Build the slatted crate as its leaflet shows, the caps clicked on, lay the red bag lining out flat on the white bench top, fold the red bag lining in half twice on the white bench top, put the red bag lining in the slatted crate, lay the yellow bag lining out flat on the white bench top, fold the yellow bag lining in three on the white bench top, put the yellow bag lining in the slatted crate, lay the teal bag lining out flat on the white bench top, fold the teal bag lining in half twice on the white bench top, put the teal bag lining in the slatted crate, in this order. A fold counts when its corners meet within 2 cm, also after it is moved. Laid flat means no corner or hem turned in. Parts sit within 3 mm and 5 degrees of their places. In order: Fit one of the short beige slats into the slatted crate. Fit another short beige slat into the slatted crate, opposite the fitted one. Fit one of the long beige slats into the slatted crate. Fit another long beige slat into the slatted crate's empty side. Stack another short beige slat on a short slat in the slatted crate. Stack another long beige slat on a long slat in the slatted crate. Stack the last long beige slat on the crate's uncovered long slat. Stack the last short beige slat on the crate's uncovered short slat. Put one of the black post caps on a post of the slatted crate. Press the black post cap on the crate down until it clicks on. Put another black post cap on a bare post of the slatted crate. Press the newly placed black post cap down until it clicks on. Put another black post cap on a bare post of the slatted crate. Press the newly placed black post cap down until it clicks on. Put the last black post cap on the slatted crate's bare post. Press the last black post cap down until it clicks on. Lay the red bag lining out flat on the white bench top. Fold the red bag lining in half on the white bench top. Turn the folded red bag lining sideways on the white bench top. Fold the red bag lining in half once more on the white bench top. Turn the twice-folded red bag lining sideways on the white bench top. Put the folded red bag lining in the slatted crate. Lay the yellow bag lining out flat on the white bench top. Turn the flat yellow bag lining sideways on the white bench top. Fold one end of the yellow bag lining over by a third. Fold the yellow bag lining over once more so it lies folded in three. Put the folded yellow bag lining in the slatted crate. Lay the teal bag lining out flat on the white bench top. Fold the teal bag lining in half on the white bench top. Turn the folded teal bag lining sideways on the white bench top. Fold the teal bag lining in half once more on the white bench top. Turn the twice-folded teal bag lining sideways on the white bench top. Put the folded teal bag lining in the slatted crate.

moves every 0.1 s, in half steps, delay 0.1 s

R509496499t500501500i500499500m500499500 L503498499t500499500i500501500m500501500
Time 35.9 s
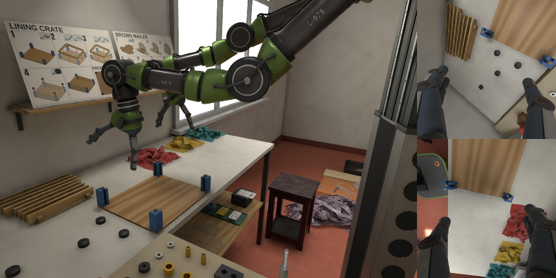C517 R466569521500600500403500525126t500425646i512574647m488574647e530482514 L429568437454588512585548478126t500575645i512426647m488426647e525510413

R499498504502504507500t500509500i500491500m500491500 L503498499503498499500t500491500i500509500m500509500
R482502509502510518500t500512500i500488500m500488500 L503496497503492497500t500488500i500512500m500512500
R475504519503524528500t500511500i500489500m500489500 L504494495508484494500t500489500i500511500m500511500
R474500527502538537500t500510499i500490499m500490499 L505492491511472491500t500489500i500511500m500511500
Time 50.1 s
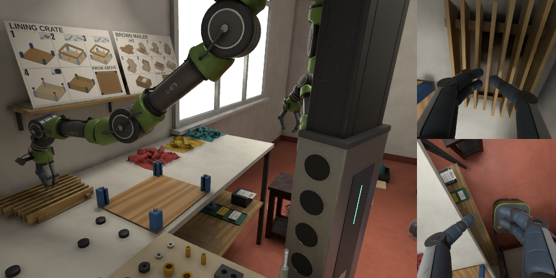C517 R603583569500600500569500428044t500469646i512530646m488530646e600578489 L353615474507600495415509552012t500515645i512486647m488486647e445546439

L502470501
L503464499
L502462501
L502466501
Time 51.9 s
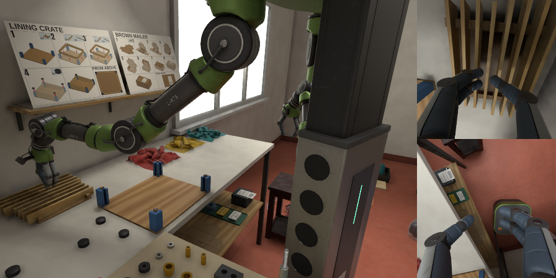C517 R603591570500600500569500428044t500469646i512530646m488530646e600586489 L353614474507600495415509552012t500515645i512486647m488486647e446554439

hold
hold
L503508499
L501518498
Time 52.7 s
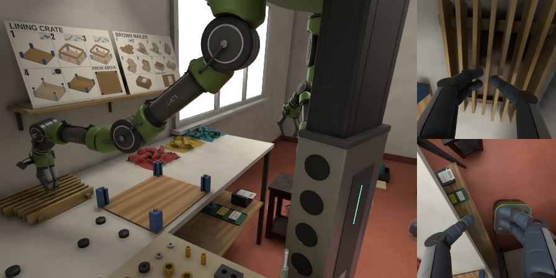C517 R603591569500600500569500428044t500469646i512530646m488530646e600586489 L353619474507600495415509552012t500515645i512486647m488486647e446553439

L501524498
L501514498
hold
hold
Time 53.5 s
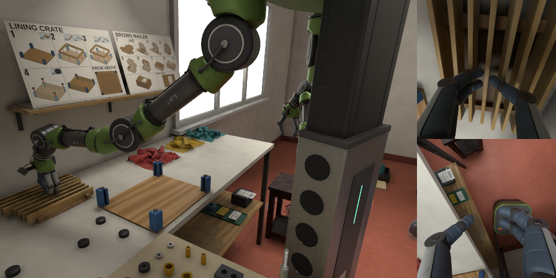C517 R603591569500600500569500428044t500469646i512530646m488530646e600586489 L353624474507600495415508552007t500512645i512488647m488488647e445553439

Lt500501500i500501500m500501500
Lt500490495i500508496m500508496
Lt500479488i500517491m500517491
Lt500472483i500523488m500522488
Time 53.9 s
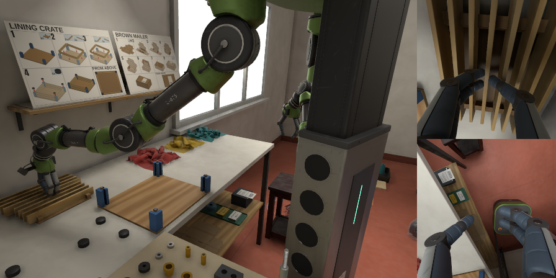C517 R603591569500600500569500428044t500469646i512530646m488530646e600586489 L353624474507600495415509552003t500511645i512490646m488490646e445553439

Li500521489
Li500521489
Lt500475485
hold
hold
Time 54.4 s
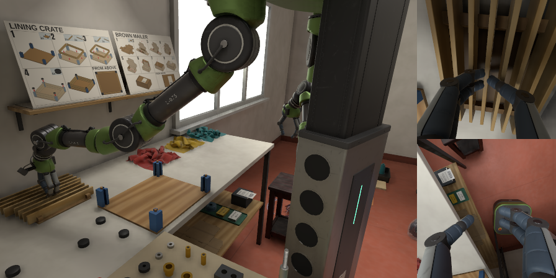C517 R603591569500600500569500428044t500469646i512530646m488530646e600586489 L353624474507600495415509552001t500509644i512491646m488491646e445553439

L503490499
L503480499
L503462499
L503446499
L505430497
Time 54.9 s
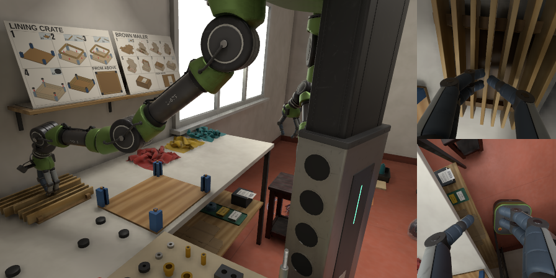C517 R603591569500600500569500428044t500469646i512530646m488530646e600586489 L353621474507600495415508552001t500509644i512491646m488491646e445553439

L510420497
L526420498501504498500
L546426501501512498500
L578444512501524498500
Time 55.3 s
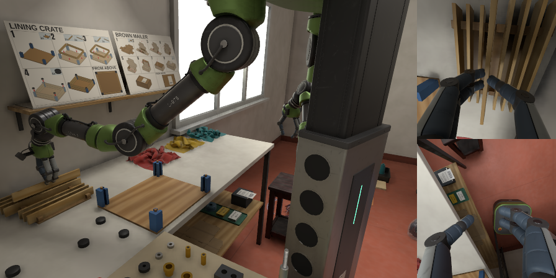C517 R603591569500600500569500428044t500469646i512530646m488530646e600586489 L355608474507600496416508553001t500509644i512491646m488491646e447555438

L604460523502534501500
L625478536502544501500
L637488544502550501500
L641496550502554501500
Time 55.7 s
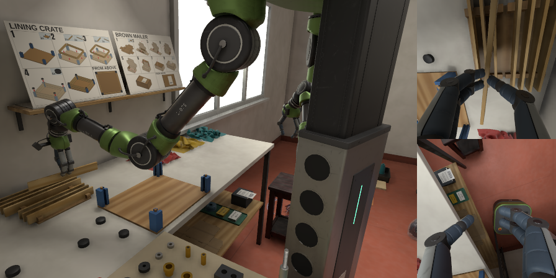C517 R603591569500600500569500428044t500469646i512530646m488530646e600586489 L371602478505600495428507569001t500509644i512491646m488491646e457565437

L643498553502556501500
L643500553503556499500
L643500553501556498500
L643500553501556498500
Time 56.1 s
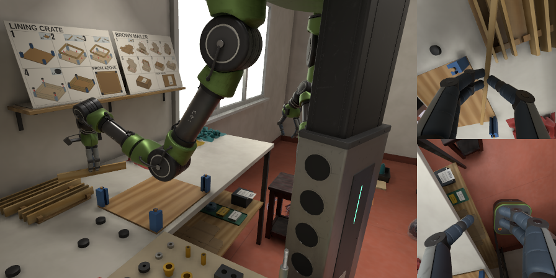C517 R603591570500600500569500428044t500469646i512530646m488530646e600586489 L394602486503600495452506587001t500509644i512491646m488491646e472574436

L643500553500556500500
L643500551500556500500
L643500551500556500500
L641498550501556498500
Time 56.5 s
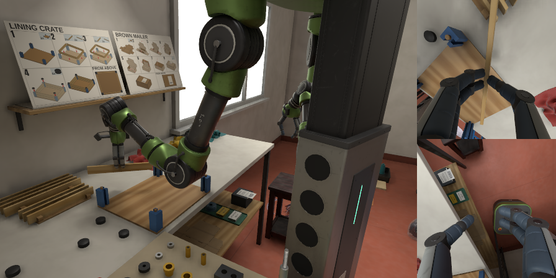C517 R603591570500600500569500428044t500469646i512530646m488530646e600586489 L420602496500600493485506599001t500509644i512491646m488491646e486580435

L641498552501556498500
L641498552499556497500
L641500552498556499500
L641500552498554499500
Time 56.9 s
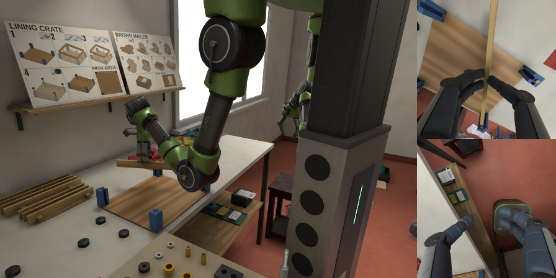C517 R603591570500600500569500428044t500469646i512530646m488530646e600586489 L440602503498600493513507599001t500509644i512491646m488491646e493582434

L639500550498554499500
L628502546498550499500
L614506539499544497500
L583508528499532497500
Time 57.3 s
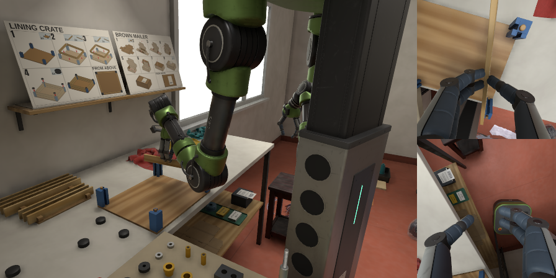C517 R603591570500600500569500428044t500469646i512530646m488530646e600586489 L462602512496600492542509591001t500509644i512491646m488491646e499583435

L555508519499522497500
L528506510
hold
hold
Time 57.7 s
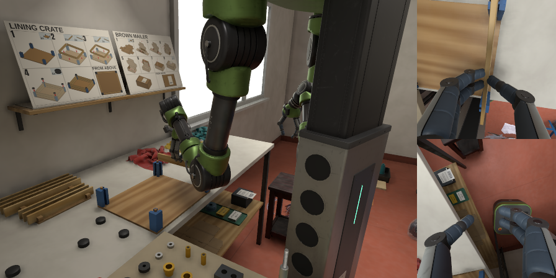C517 R603591570500600500569500428044t500469646i512530646m488530646e600586489 L472604515495600492553509585001t500509644i512491646m488491646e502583435

hold
Lt500476486i500522488m500522488
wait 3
L499500497
hold
hold
L501502498
L501504498499500502500
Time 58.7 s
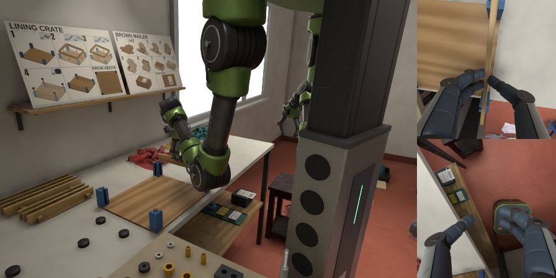C517 R603591570500600500569500428044t500469646i512530646m488530646e600586489 L472604515496600492553509584001t500509644i512491646m488491646e502583435

L501510498497500503500
L501514498
L499518497497500503500
L499520497497500503500
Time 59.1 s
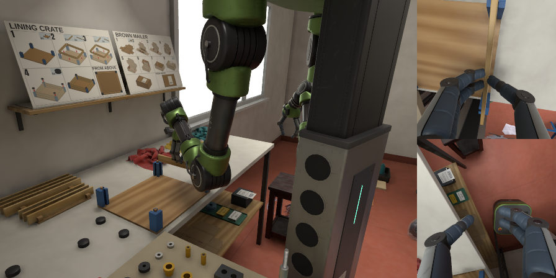C517 R603591570500600500569500428044t500469646i512530646m488530646e600586489 L472606515495599491553511584001t500509644i512491646m488491646e502583435

L501520498
L501520498
L501516498
L499510497
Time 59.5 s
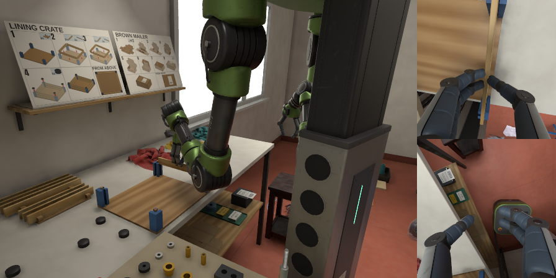C517 R603591570500600500569500428044t500469646i512530646m488530646e600586489 L472609515493599489553512584001t500509644i512491646m488491646e503583435

hold
hold
L501500498
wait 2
L501506496
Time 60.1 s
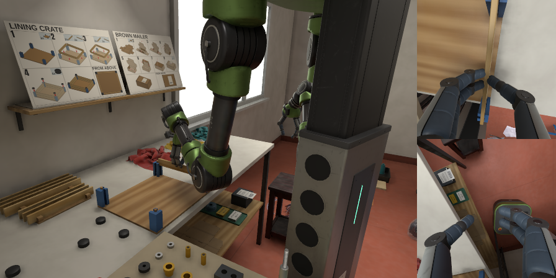C517 R603591570500600500569500428044t500469646i512530646m488530646e600586489 L472610515493599490553512584001t500509644i512491646m488491646e503583434

L501512496
L501526496
L501538498499500502500
L501548498
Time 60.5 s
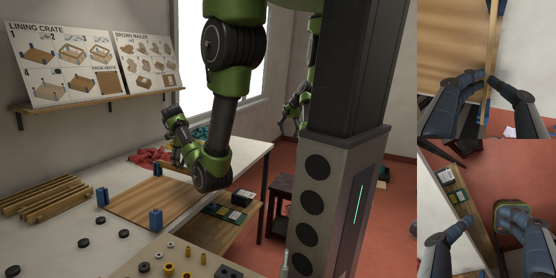C517 R603591570500600500569500428044t500469646i512530646m488530646e600586489 L472613515493599489553512584001t500509644i512491646m488491646e503584433

L501554498
L501550498
L501540498500500500500
L501526498
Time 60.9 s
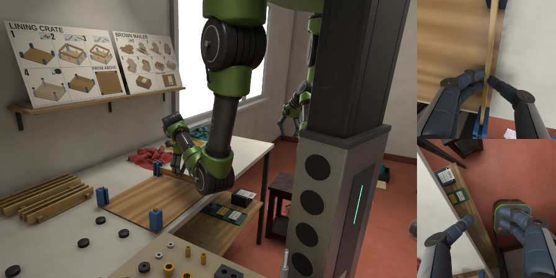C517 R603591570500600500569500428044t500469646i512530646m488530646e600586489 L472621515493599489552513584001t500509644i512491646m488491646e504584432

L501514498t500482491i500517492m500517492
Lt500494498i500506498m500506498
L501502498t500501500i500499500m500499500
Lt500502500i500498500m500498500
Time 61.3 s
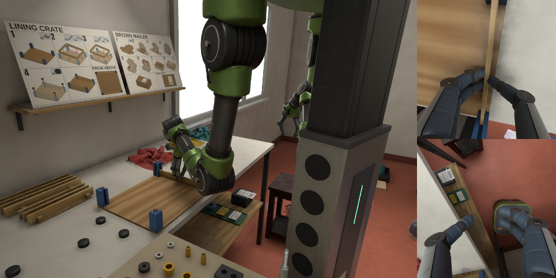C517 R603591570500600500569500428044t500469646i512530646m488530646e600586489 L472624515493599489553513584003t500510644i512490646m488490646e505584431

hold
hold
hold
hold
L501496498
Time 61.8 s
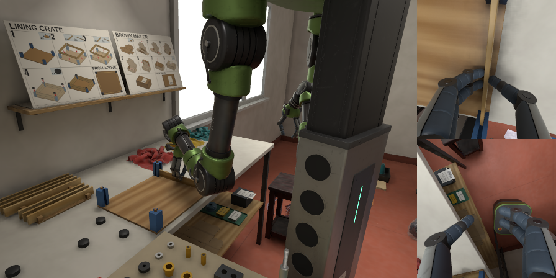C517 R603591570500600500569500428044t500469646i512530646m488530646e600586489 L472624515493599489552513584007t500512644i512488646m488488646e505584431

L501486498
L499470497
L495450496500498500500
L486436491500494500500t500499499
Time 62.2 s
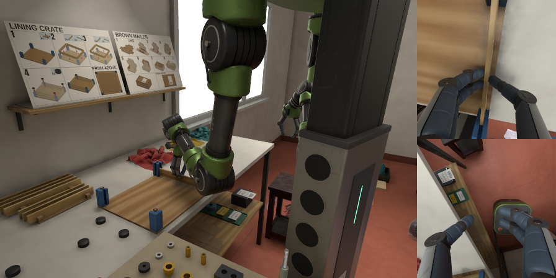C517 R603591570500600500569500428044t500469646i512530646m488530646e600586489 L472620515493599489552513584007t500512644i512488646m488488646e504584432

L467430485502486501500
L443432474502478501500t500500501i500499500m500499500
L415448465504466501500t500502501i500498500m500498500
L393468455504458501500t500503502
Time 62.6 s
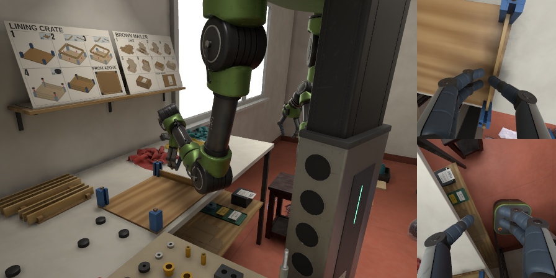C517 R603591570500600500569500428044t500469646i512530646m488530646e600586489 L466611513493599489545513588006t500512644i512488646m488488646e503584433

L376484447504450499500
L367494444504446501500t500502501
L363498443504444501500
L361498442504444501500
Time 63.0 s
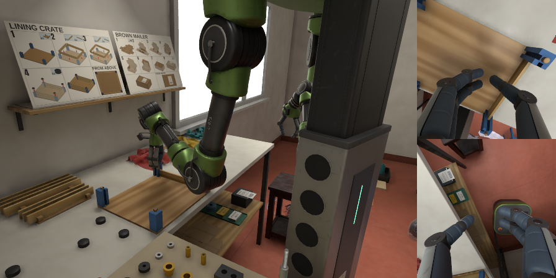C517 R603591570500600500569500428044t500469646i512530646m488530646e600586489 L446608505497599490519510598011t500514645i512486646m488486646e498583433

L361498442504444501500
L361498442504444501500
L361500442502444501500
L361500442502444501500
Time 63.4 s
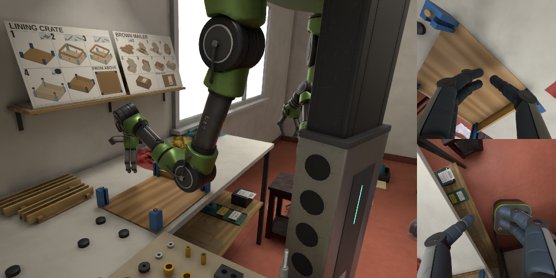C517 R603591570500600500569500428044t500469646i512530646m488530646e600586489 L420608495500600492483508598011t500515645i512486646m488486646e488581433

L363500443502446501500
L363498443502444501500
L363498443502444501500
L361498442499444502500
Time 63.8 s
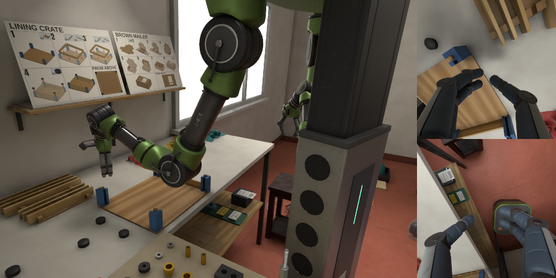C517 R603591570500600500569500428044t500469646i512530646m488530646e600586489 L400608487503600493457507590011t500515645i512486646m488486646e480578434

L361498442499444502500
L362498445500446500500
L370504447500448500500
L381510451498452499500
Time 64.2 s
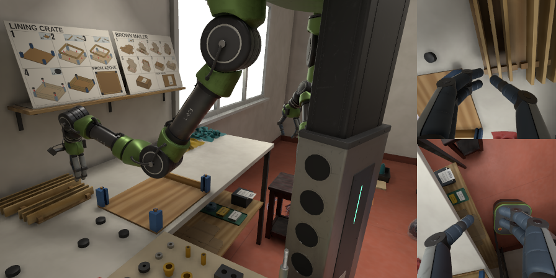C517 R603591570500600500569500428044t500469646i512530646m488530646e600586489 L374608477506600495429508570011t500515645i512486646m488486646e462569435

L402520458497460501500
L424526468499468502500
L454528480499480502500
L476524490
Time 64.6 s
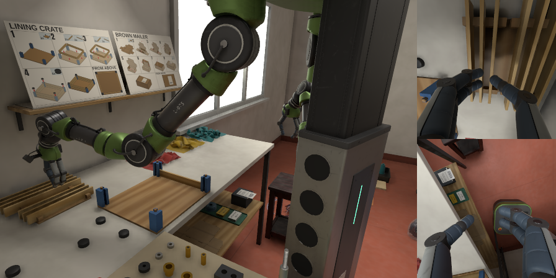C517 R603591569500600500569500428044t500469646i512530646m488530646e600586489 L360612471508600496416509554011t500515645i512486646m488486646e453561436

L491516497
L498508499
hold
hold
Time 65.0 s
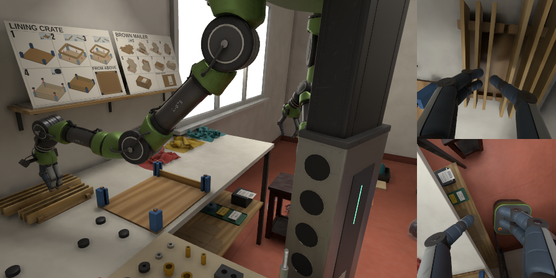C517 R603591569500600500569500428044t500469646i512530646m488530646e600586489 L359615470507600496415509552011t500515645i512486646m488486646e452560436

hold
L503498499500498500500
hold
hold
hold
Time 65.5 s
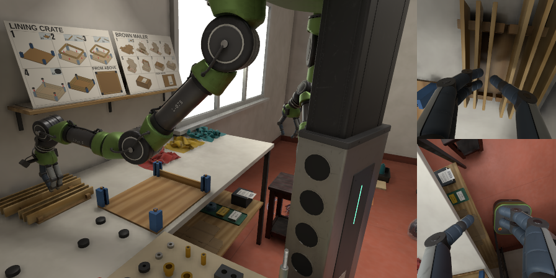C517 R603591569500600500569500428044t500469646i512530646m488530646e600586489 L359615470507600495415509552011t500515645i512486646m488486646e452561436

L502506501
L502514501
L502528501500502500500
L502534501
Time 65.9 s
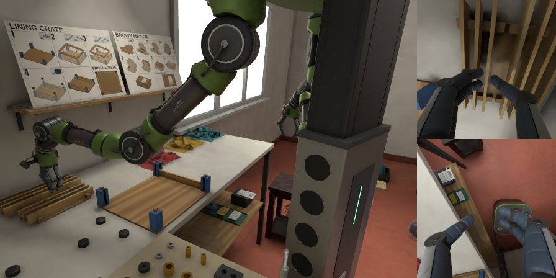C517 R603591569500600500569500428044t500469646i512530646m488530646e600586489 L359616471508600495415509552011t500515645i512486646m488486646e452560436

L503536499
L503534499
L503524499
L503514499
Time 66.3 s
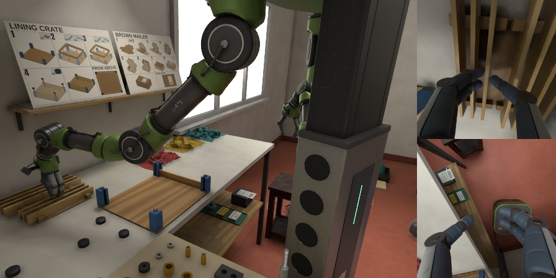C517 R603591569500600500569500428044t500469646i512530646m488530646e600586489 L359623471508600495415509552011t500515645i512486646m488486646e452560436

hold
hold
hold
Lt500495500i500504500m500504500
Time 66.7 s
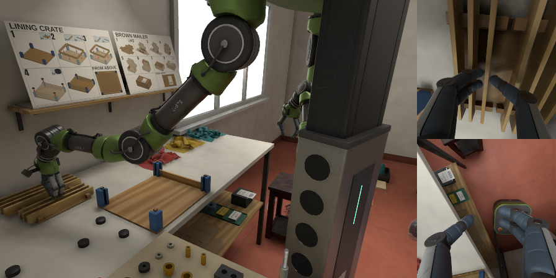C517 R603591569500600500569500428044t500469646i512530646m488530646e600586489 L359624471507600495415509552011t500515645i512486646m488486646e452560436

hold
Lt500495500
Lt500499500i500499500m500499500
Lt500489495i500507497m500507497
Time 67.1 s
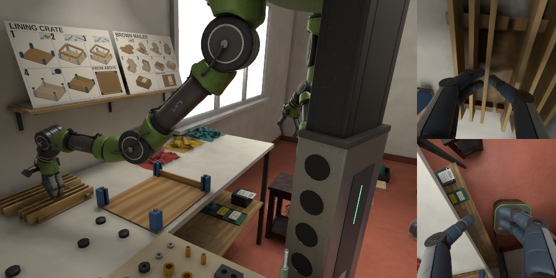C517 R603591569500600500569500428044t500469646i512530646m488530646e600586489 L359624471507600495415509552006t500511646i512489647m488489646e452560436

Lt500479488i500516493m500516493
Lt500472482i500523488m500523488
Lt500474484i500522489m500522489
Li500523489m500522489
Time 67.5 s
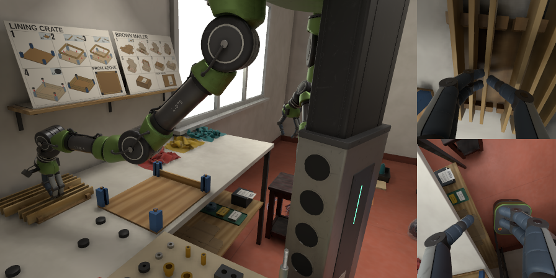C517 R603591569500600500569500428044t500469646i512530646m488530646e600586489 L359624471508600495415509552002t500508644i512489646m488489646e452560436

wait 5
L504496501
hold
hold
hold
hold
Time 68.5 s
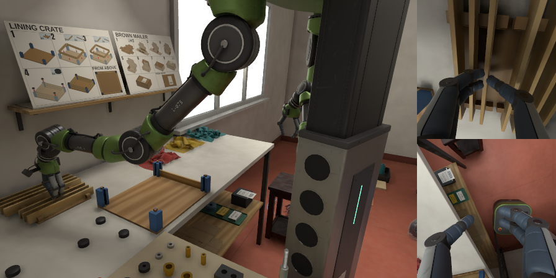C517 R603591569500600500569500428044t500469646i512530646m488530646e600586489 L359624471507600495415509552001t500508644i512489646m488489646e452561436

L501490498
L501480498t500476485i500523488m500523488
L501460498
L503440497
L510418497500504500500
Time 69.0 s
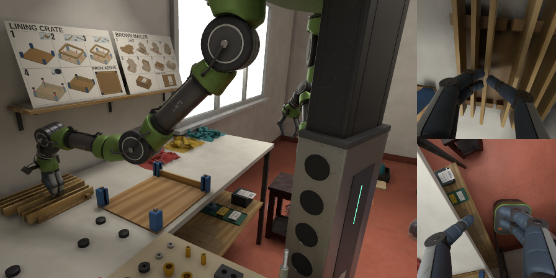C517 R603591569500600500569500428044t500469646i512530646m488530646e600586489 L359620471507600495415509552001t500508644i512490646m488490646e452561436

L518408496502512501500
L537414496502524501500
L557430494502536501500
L572454493502546501500
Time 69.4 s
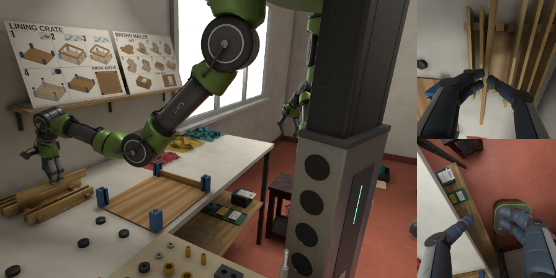C517 R603591569500600500569500428044t500469646i512530646m488530646e600586489 L364605470506600495421508561001t500508644i512490646m488490646e455564434

L575474492502550501500
L563488494502542501500
L546496495500532500500t500476486
L528498497
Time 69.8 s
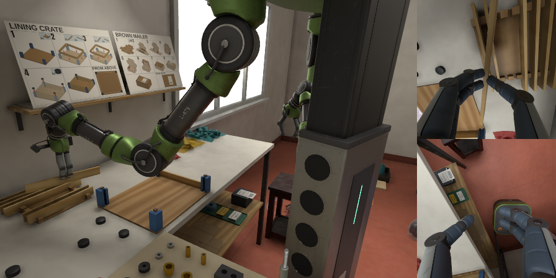C517 R603591569500600500569500428044t500469646i512530646m488530646e600586489 L373602469504600495437506577001t500508644i512490646m488490646e461568432

hold
hold
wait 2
R503496499 L501494498
R503486499e500486500 L501484498e497484501
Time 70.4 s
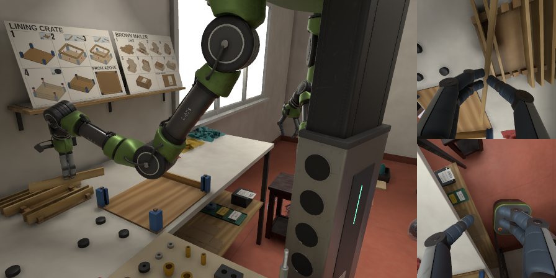C517 R603591570500600500569500428044t500469646i512530646m488530646e600586489 L376602469504600494441507581001t500508644i512490646m488490646e463570432

R501470498e500470500 L501468498e498468499
R501452498e499454502 L502450501e497452501
R501438498e502446507 L503436499e496444501
R503434499e501444509 L503434499e496442501
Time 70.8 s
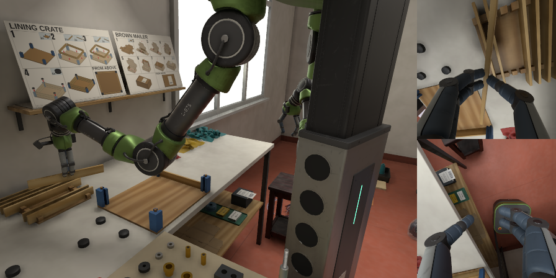C517 R603587569500600500569500428044t500469646i512530646m488530646e600582489 L376598469504600494441507581001t500508644i512490646m488490646e462566432

R503436499e502444507 L503434499e496442501
R503442499e501444504 L503440499e497444501
R503444499e500446500 L503444499t500477487e498444499
R503444499e500444500 L503444499e498444499
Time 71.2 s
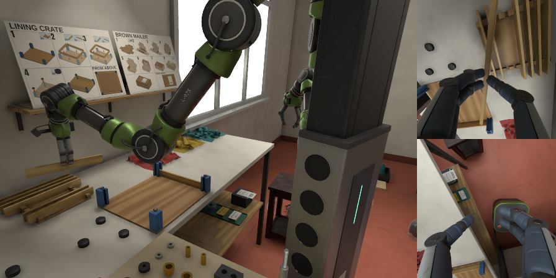C517 R603575569500600500569500428044t500469646i512530646m488530646e600571490 L376586469504600495441507581001t500508644i512490646m488490646e462554432

R503446499e500444500 L503446499e498444499
R503446499e500444500 L503444499e498444499
R501448498e500444500 L503446499e498444499
R501452498e499446496 L501450498e500444500
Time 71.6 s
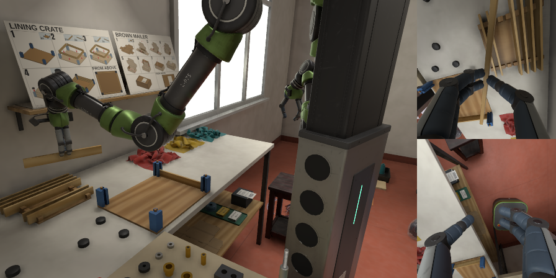C517 R603566569500600500569500428044t500469646i512530646m488530646e600562490 L376578469504600494441507581001t500508644i512490646m488490646e462545432

R501466498e499454491 L501464498e500454500
hold
R503492499 L503492499
hold
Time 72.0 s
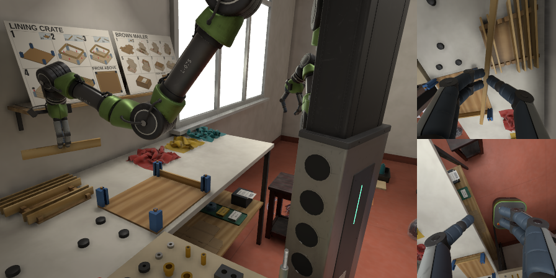C517 R603561569500600500569500428044t500469646i512530646m488530646e600556488 L376573469504600494441507581001t500508644i512490646m488490646e463540432

L502496501
hold
hold
L510500495502506501500i500524487
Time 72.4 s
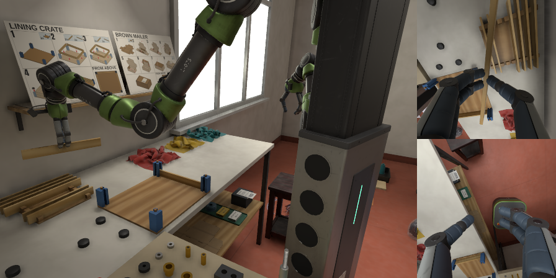C517 R603561569500600500569500428044t500469646i512530646m488530646e600556489 L376572469504600494441507581001t500508644i512490646m488490646e463540432

L522508493502514501500
L543520485502526501500
L564530480500536500500
L587542473500550500500
